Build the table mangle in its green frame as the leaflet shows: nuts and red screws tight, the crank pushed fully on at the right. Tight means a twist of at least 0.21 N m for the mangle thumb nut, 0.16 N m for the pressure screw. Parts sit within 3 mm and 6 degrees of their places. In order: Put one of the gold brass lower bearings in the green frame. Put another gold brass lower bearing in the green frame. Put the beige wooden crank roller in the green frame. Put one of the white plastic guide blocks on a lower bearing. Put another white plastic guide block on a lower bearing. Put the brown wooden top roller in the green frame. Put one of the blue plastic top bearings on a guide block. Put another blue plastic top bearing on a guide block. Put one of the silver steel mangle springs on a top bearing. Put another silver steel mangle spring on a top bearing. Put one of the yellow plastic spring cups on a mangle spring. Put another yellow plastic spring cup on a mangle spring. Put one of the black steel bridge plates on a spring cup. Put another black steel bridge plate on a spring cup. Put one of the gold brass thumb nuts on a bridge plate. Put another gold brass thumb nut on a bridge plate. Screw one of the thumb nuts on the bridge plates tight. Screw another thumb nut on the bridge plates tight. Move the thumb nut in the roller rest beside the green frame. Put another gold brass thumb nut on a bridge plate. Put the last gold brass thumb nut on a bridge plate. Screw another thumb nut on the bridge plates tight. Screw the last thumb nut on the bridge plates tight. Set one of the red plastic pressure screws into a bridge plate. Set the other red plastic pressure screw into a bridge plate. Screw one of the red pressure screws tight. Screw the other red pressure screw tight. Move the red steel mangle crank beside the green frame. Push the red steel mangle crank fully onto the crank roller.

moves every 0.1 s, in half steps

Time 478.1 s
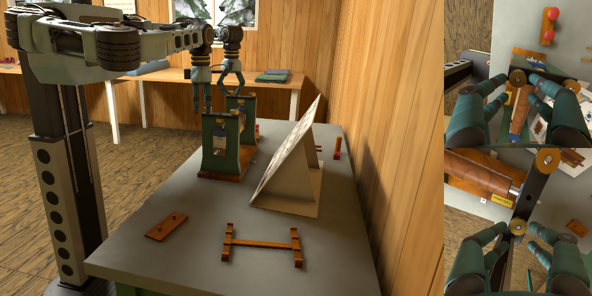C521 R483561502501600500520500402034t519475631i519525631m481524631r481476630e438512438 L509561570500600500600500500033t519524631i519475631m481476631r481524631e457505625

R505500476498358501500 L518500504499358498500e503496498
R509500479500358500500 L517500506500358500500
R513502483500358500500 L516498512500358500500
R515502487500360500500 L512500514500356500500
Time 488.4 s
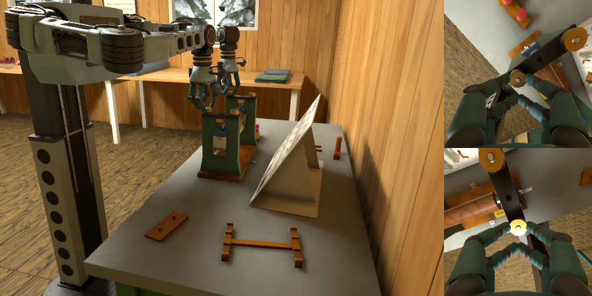C521 R484562506500600500434500425020t519483630i519518631m481504626r481494626e439514441 L505561572500600500550500413019t519517630i519482631m481495627r481505627e454505628

R513500511500638500500i500463478m500479486r500521486 L490498519502634499500
R517500509501638502500t500524489i500463479m500480487r500521487 L494498522500634500500t500477490i500535481r500478486
R516500505502640499500e507514533 L498498522500632500500
R516500500502640499500t500523489i500464479 L503498521500632500500
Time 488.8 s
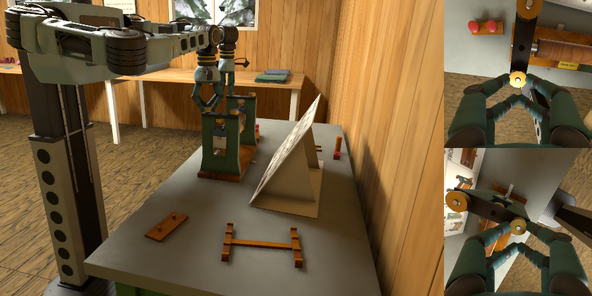C521 R487562508500600500401500486020t519483630i519518631m481504626r481494626e440515445 L504561576500600500483500401019t519517630i519482631m481495627r481505627e452505630

R516500496502640499500 L506500519500632500500i501534481m500521486
R517500493500632500500 L509498516500626500500t499478490m500521487r500479487
R509500492500594500500 L508498509500590500500i501533482
L503498505
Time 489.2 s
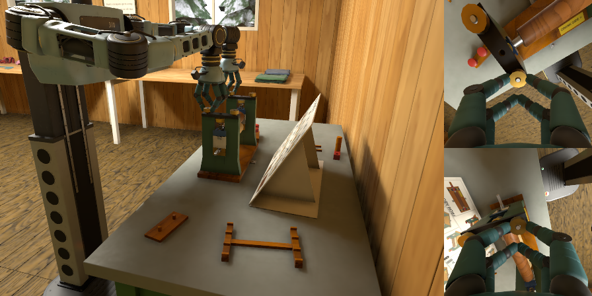C521 R490562507500600500418500557019t518483630i519518631m481504626r481494626e441517447 L506561578500600500423500436019t519518630i519482631m481495627r481505627e451505630

hold
hold
Li501532483m500520488r500480488
hold
R497500499499508498500 L501498502502516499500e497494504
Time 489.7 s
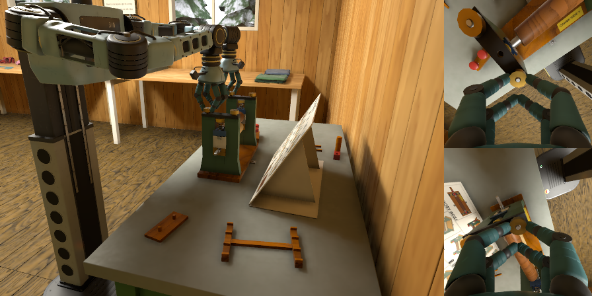C521 R490562507500600500422500563019t518483630i519518631m481504626r481494626e440517447 L506561579500600500418500442019t518517630i519482631m481495627r481505627e451505630

R498500497500522500500 L505498504500546500500
R500500496500532500500 L507498505500574500500
R500500496500538500500 L512500505499588498500t500479491i501532483m500519488
R500500496500534500500 L509498504499576498500
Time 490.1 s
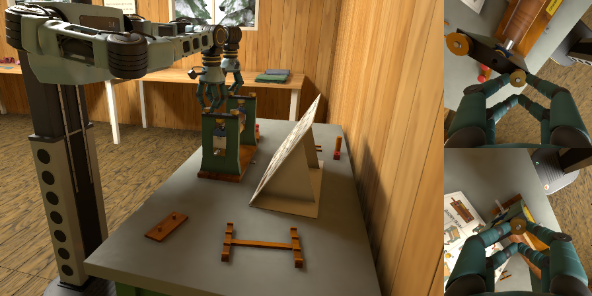C521 R491562506500600500434500575019t518483630i519518631m481504626r481494626e440517447 L508561579500600500402500479019t519518630i519482631m481495627r481505627e452505630

L505498502499548498500
hold
hold
Li501531483r500481488
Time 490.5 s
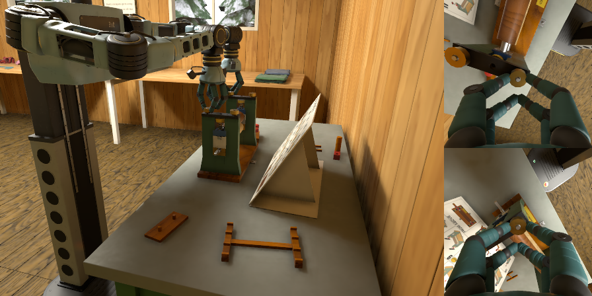C521 R491562506500600500438500579019t518483630i519518631m481504626r481494626e440517447 L509561580500600500400500494019t519518630i519482631m481495627r481505627e452505630

Li501531483
L497498499500504500500i501531483
L502498499500524500500i501531483
L504498500500542500500i501532483
L504498500500540500500i502532483
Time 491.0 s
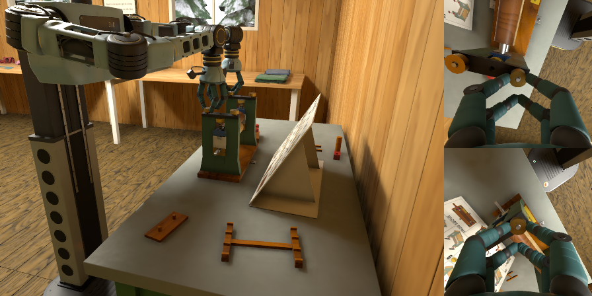C521 R491562506500600500438500579019t518483630i519518631m481504626r481494626e440517447 L509561580500600500400500508019t519518630i519482631m481495627r481505627e452505630

Li502532483
Li502532483
Rt501523490i499464479 Li502532483
Ri499464479 Li502532483
Ri499464479 Li502531483
Rt501512496i499480492m500489494r500511494 Lt499489496i501517493m500510495r500490495
R496498500t500500499i500501500m500499500r500499500 Lt500501500i500501500m500499500r500499500
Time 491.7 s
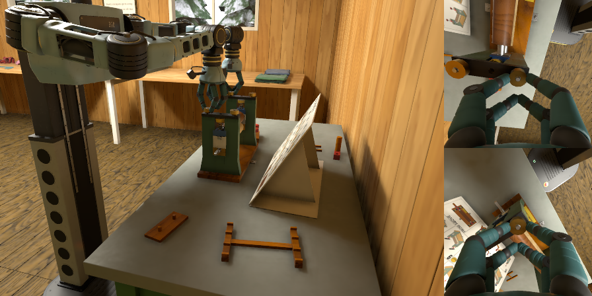C521 R491562506500600500438500579020t518482630i519518631m481505626r481494627e440517447 L510561580500600500401500514020t520518630i519482631m481495627r481505627e453505629

Rt500498500i500502500m500502500r500498500 L499496498t500502500i500498500m500498500r500502500
R496496497t500496500i500504500m500504500r500496500 Lt500504500i500496500m500496500r500504500
R496488497t500495500i500505499m500511501r500491501 L496480497500498500500t500505500i500494500m500490501r500511501
R496474497t501494500i500505500m500513503r500488503 L496454497500492500500t499505500m500487503r500513503
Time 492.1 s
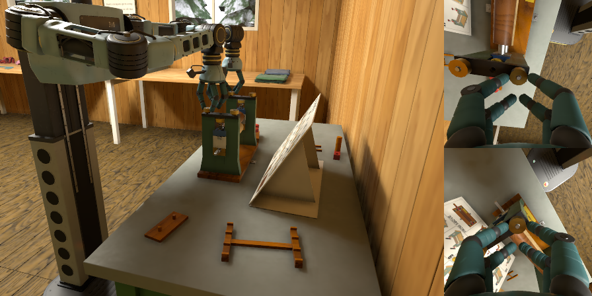C521 R491560506500600500439500579029t518477630i519522631m481511627r481488627e440517447 L510559580500600500401500514030t520523631i519477631m481488628r481512628e453505629

R496470497t501498500i500503500m500513503r500488503 L511434499500474500500t499503500i500498500m500488503r500513503
R496478497i500501500m500510503r500491503e507488517 L537428500500452500500t499500500m500491502r500509502e521480484
Re504496516 L566438504502430499500r500506501
Rm500504501r500497501 L591450506502412499500m500496501
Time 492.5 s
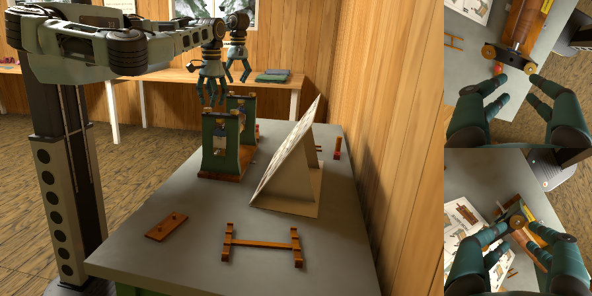C521 R491557506500600500439500579032t519476630i519524631m481522630r481478631e441515447 L517548580500600500401500485032t519525631i519476631m481478630r481522630e456502627

Rt500500501 L601460512502402499500
L599464517501396497500
Rr500499500 L584466526501400497500
L560470537501408497500
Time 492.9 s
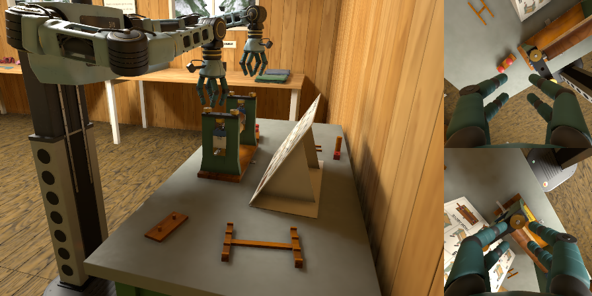C521 R491557506500600500439500579032t519475631i519524631m481523631r481477631e441515447 L534542584499600500426499433032t519524631i519476631m481476631r481523631e465499617

L537494541501414497500
L519528538503412496500
L507564528503408498500
L503584517502402499500
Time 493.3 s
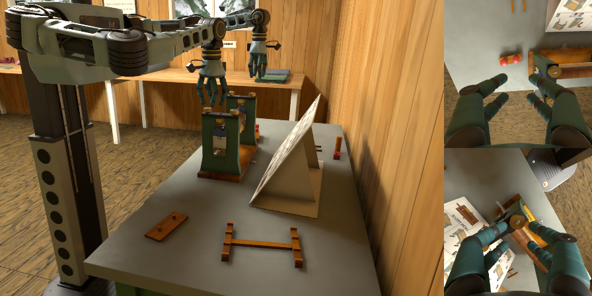C521 R491557506500600500439500579032t519475631i519524631m481523631r481476631e441515447 L537545590500600500463500407032t519524631i519476631m481476631r481523631e466500615

L499594510502398499500
L498598505501396497500
L497600504501396497500
L497602502501394497500
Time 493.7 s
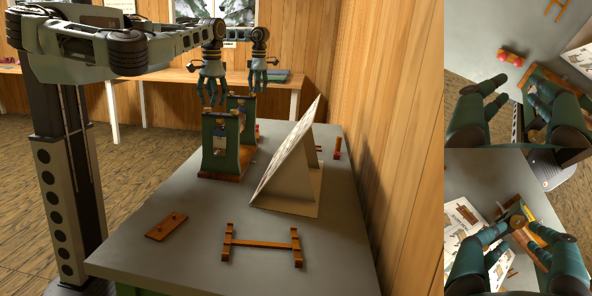C521 R491557506500600500439500579032t519475631i519524631m481523631r481476631e441515447 L538564591500600500530500404032t519524631i519476631m481476631r481524631e466506616

L497604502499394498500e504530495
L496608500499394498500
L496616500499396498500
L496622497502398499500
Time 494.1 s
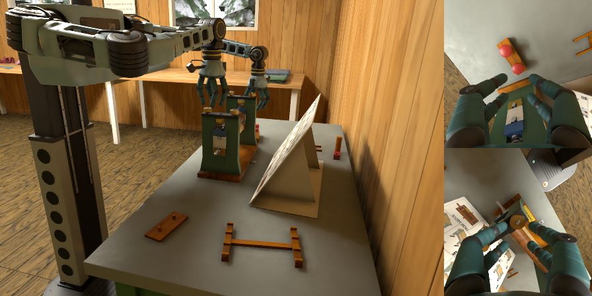C521 R491557506500600500439500579032t519475631i519524631m481523631r481476631e441516447 L538583591500600500580500440032t519524631i519476631m481476631r481524631e466511614

L496620497502414499500
L496606497502440499500
L496578500501468497500
L496542500
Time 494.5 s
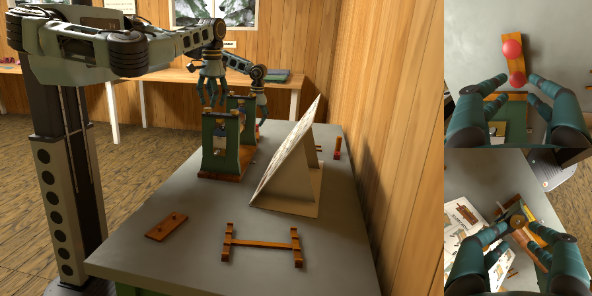C521 R491557506500600500439500579032t519475631i519524631m481523631r481476631e441516447 L538599592499600500595501469032t519524631i519476631m481476631r481524631e468518609

L495516498
hold
hold
L496498497500500500500
L497500499i500501500m500501500
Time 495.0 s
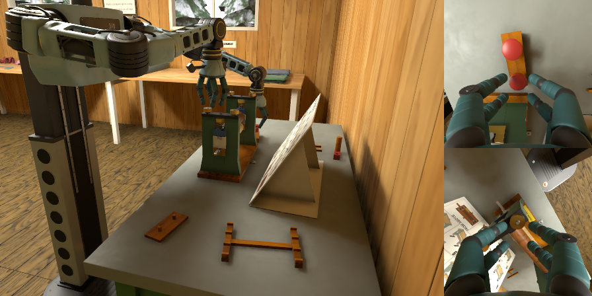C521 R491557506500600500439500579032t519475631i519524631m481523631r481476631e441516447 L538601592500600501595500470032t519524631i519476631m481476631r481524631e468519609

L497512499t500497499i500506498m500506498r500495499
L497526502t500501500i500501500m500501500r500501500
L496532500t500497500i500506499m500506499r500495499
L497528499t500500501i500498501m500498501r500501501
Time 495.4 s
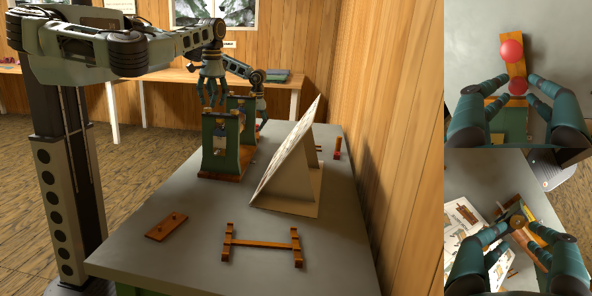C521 R491557506500600500439500579032t519475631i519524631m481523631r481476631e441516447 L538605592500600500595500470027t519523631i519480630m481480630r481521630e468521608

L496518497r500501501
hold
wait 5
L495498498
hold
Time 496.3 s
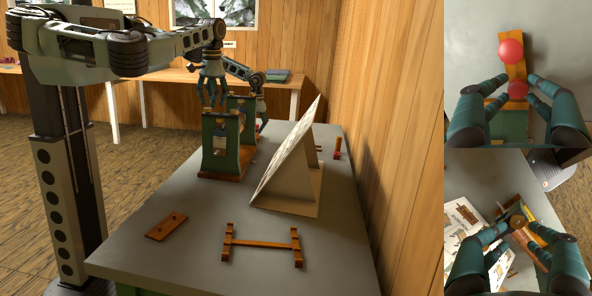C521 R491557506500600500439500579032t519475631i519524631m481523631r481476631e441516447 L538607592500600500595500470029t519523631i519477631m481477631r481523631e469522607

hold
hold
Lt500495500i500505500m500505500r500495500
hold
Lt500495500i500505500m500505500r500495500
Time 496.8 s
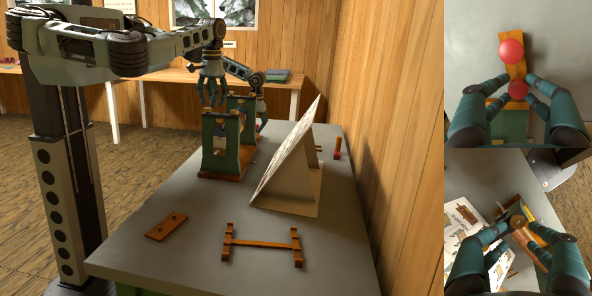C521 R491557506500600500439500579032t519475631i519524631m481523631r481476631e441516447 L538607592500600500595500470022t519519631i519481631m481481631r481519631e468522607

Lt500495500i500505500m500505500r500495500
Lt500495500i500505500m500505500r500495500
Lt500495500i500505500m500505500r500495500
Lt500495500i500505500m500505500r500495500
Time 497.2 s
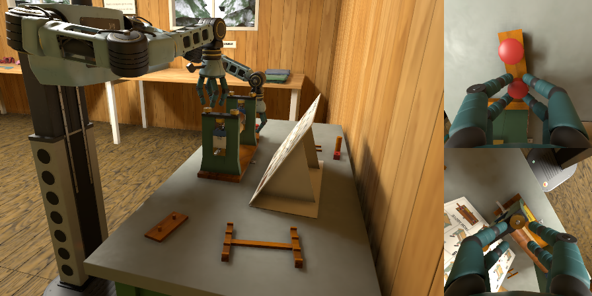C521 R491557506500600500439500579032t519475631i519524631m481523631r481476631e441516447 L538607592500600500595500470013t519514632i519485631m481485632r481515632e468522607

Lt500498499i500503499m500504499r500497499
Lt500494497i500509496m500510496r500491496
Lt500491495i500515493m500516493r500485493
R495500498500498500500 L496494497t500490495i500516493m500517492r500484492
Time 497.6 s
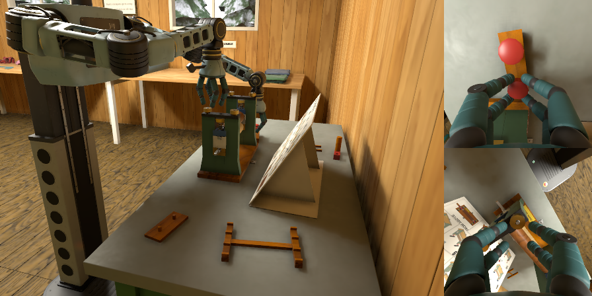C521 R491557506500600500439500579032t519475631i519524631m481523631r481476631e441516447 L538607592500600500595500470009t519512630i519487631m481487631r481513631e468522607

R488494500499484498500 L496470497
R479488500499464498500 L496440500498498501500t499492497i500514494m500515493r500486494
R470484501500442500500 L496410500498488501500
R466482501500426500500e501470493 L496390500498478501500
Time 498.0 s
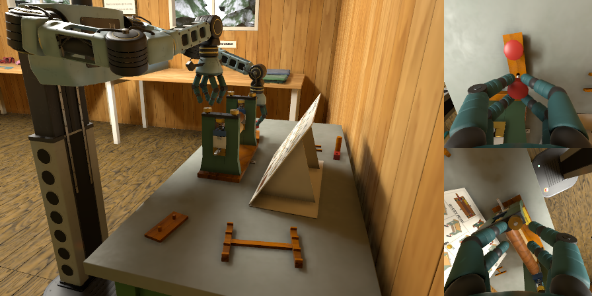C521 R489555506500600500426500568032t519475631i519524631m481523631r481476631e441515446 L538599592500600500596500472008t519512630i519488630m481488631r481512630e468518610

R465480499500418500500e502462492 L497372499500460500500
R466480501500414500500e502468495 L496356497500446500500
R468480500500414500500 L493348492500434500500
R468480500500412500500 L489344485499426503500
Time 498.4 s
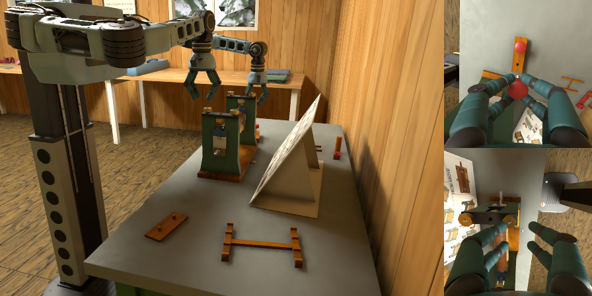C521 R483552507501600500403501525032t519475631i519524631m481523631r481476631e440510442 L538576592501600500600499499008t519512630i519488630m481488631r481512630e465509616

R466480501500414500500e503476501 L482346471499420503500
R466480501500416500500e503468501 L473352453499416503500
R468480500498428501500e503466501 L461368430501414502500
R472484500498442501500e502476503 L451386408499412503500
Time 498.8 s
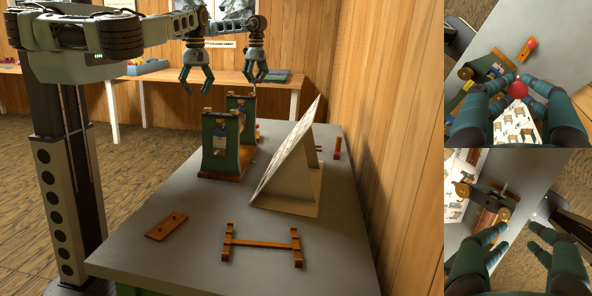C521 R478548507501600500404501472032t519475631i519524631m481523631r481476631e440506440 L534549584501600500586499551008t519512630i519488630m481488630r481512630e465502617

R478490498501464502500e505488509 L439414388499412503500
R488494500501482502500e505496513 L435436372499412503500e513478479
L427464362499416503500
L427482358499418503500
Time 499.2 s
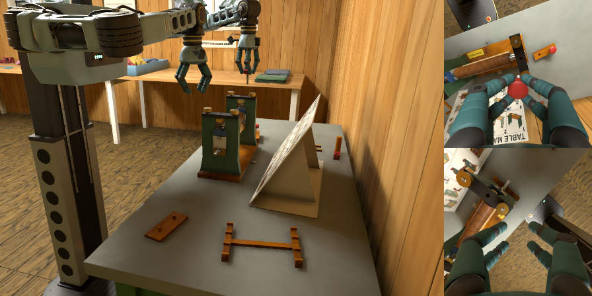C521 R476547507500600500408500461032t519475631i519524631m481523631r481476631e440505439 L525539566501600500556499583008t519512630i519488630m481488630r481512630e467498613

L424496357499424503500
L426502360499430503500
L434504374499442503500
L445504398498456501500
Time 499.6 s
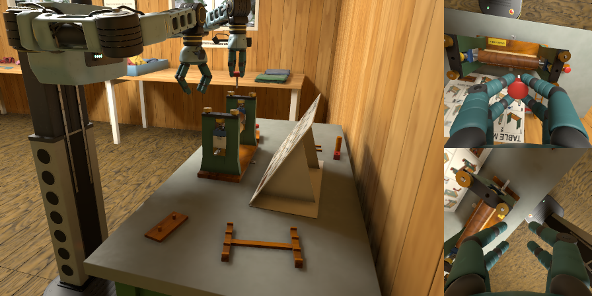C521 R476547507500600500408500461032t519475631i519524631m481523631r481476631e440505439 L512538541501600501514499599008t519512630i519488630m481488630r481512630e472497604

L463504434498474501500
hold
L491502489498496501500
hold
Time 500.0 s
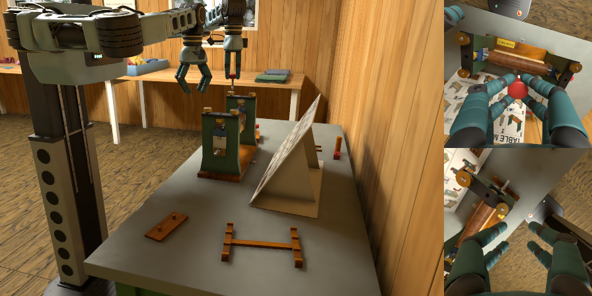C521 R476547508500600500408500461032t519475631i519524631m481523631r481476631e440505439 L509539535500600500506500600008t519512630i519488630m481488630r481512630e474497600

hold
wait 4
L499502498
hold
hold
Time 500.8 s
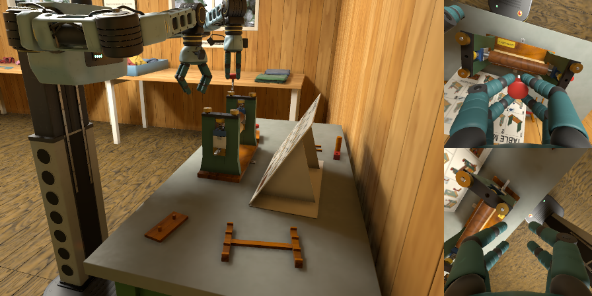C521 R476547508500600500408500461032t519475631i519524631m481523631r481476631e440505439 L509539535500600500506500600008t519512630i519488630m481488630r481512630e474498600

hold
hold
B502505502
B506513506
B510522510
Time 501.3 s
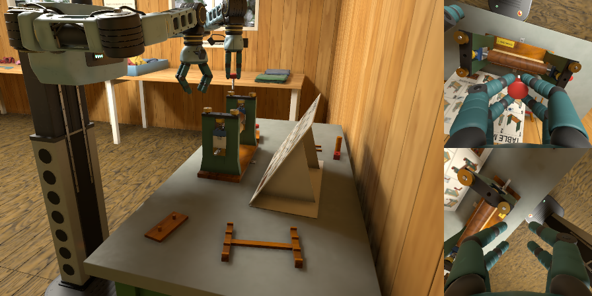C521 R477547509500600501408500460032t519475631i519524631m481523631r481476631e442505442 L510539537501600500505500600008t519512630i519488630m481488630r481512630e475498603

B514531514
B517539517
B520546520
L496498497 B522552523
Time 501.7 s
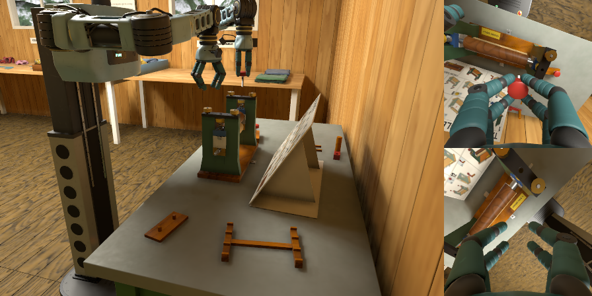C521 R490547528500600500410500456032t519475631i519524631m481523631r481476631e457505458 L521539557500600500500500600008t519512630i519488630m481488630r481512630e482498621

B524557525
Lt499493498 B526560526
B526561527
B526562527
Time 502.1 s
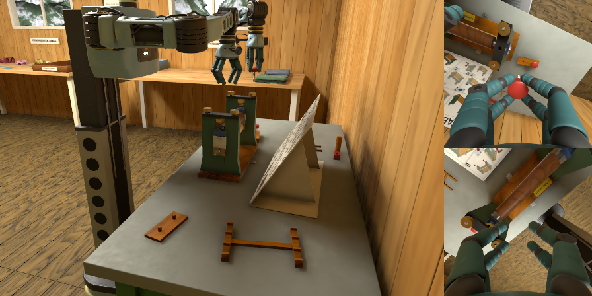C521 R506547558500600500414500449032t519475631i519524631m481523631r481476631e479505485 L535539589500600500493500600008t519512630i519488630m481488630r481512630e492497649

B526561527
B525558526
B523553524
B520548521
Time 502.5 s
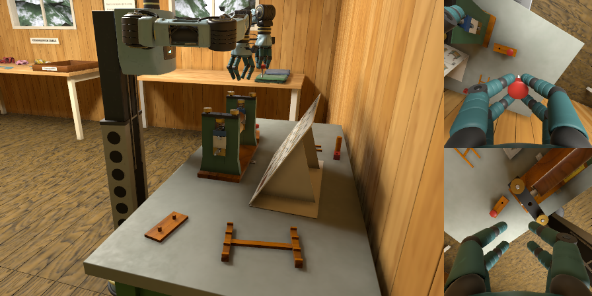C521 R520547584500600500417500444032t519475631i519524631m481523631r481476631e498505514 L546539617500600500486500599008t519512630i519488630m481488630r481512630e498497679

B518541518
B514533515
B511525511
B507516507
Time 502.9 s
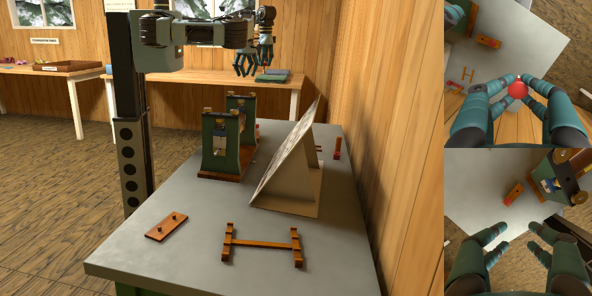C521 R526547606500600500420500439032t519475631i519524631m481523631r481476631e509505533 L551539640500600499481501598008t519512630i519488630m481488630r481513630e501498697

hold
hold
hold
hold
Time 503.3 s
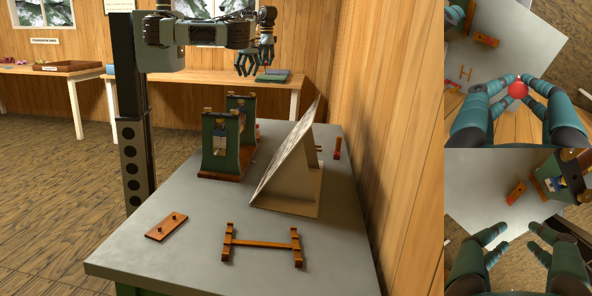C521 R528547608500600500421500439032t519475631i519524631m481523631r481476631e510505535 L553539643500600500480500598008t519512630i519488630m481488630r481512630e502498699

hold
hold
hold
hold
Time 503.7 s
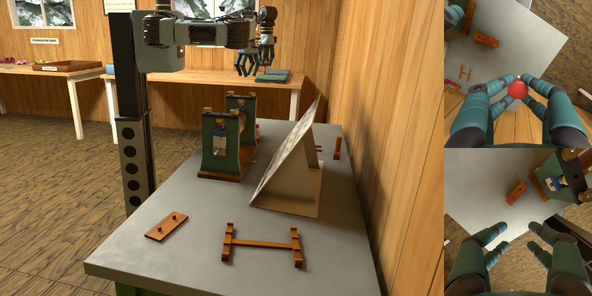C521 R528547609500600500421500439032t519475631i519524631m481523631r481476631e510505535 L553539644500600500480500598008t519512630i519488630m481488630r481512630e501498699

hold
hold
hold
hold
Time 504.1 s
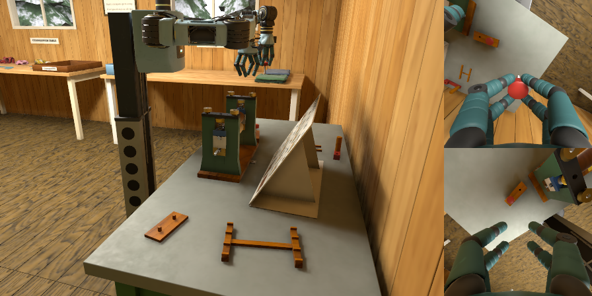C521 R528547608500600500421500439032t519475631i519524631m481523631r481476631e510505535 L553539643500600500480500598008t519512630i519488630m481488630r481512630e501498699

R505530497500480500500t500503499i500497500m500498500r500503500
R513560495500460500500t500507498i500492498m500492498r500508498
R521592493500434500500t500501499i500499500m500500501r500501500
R525606491502418499500t500499501
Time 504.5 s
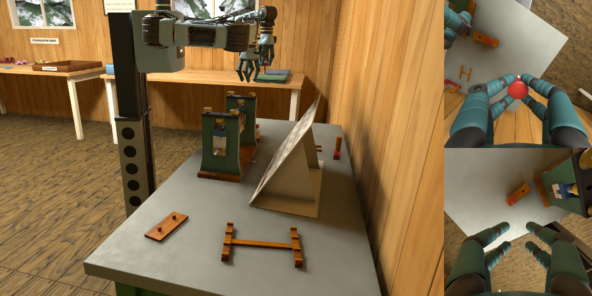C521 R530553608500600500430500429025t519480630i519520630m481520630r481480630e510508535 L553539643500600500480500598008t519512630i519488630m481488630r481512630e501498699

R527610491501406497500t500497501r500496501
R527610491501402497500
R526608492501400497500m500501500
R525610491502400499500
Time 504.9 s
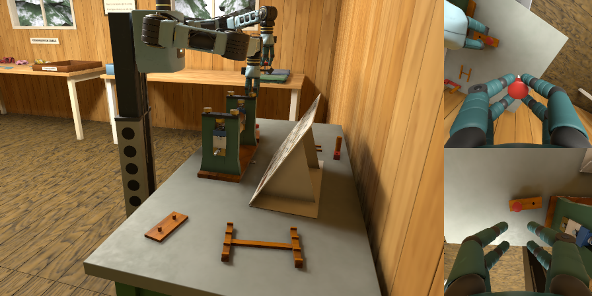C521 R535574607499600500483500401029t519477631i519522631m481523631r481477631e509515535 L553539643500600500480500598008t519512630i519488630m481488630r481512630e501498699

R525614491502402499500
R523618492502406499500
R518610495501426497500
R510592497501450497500
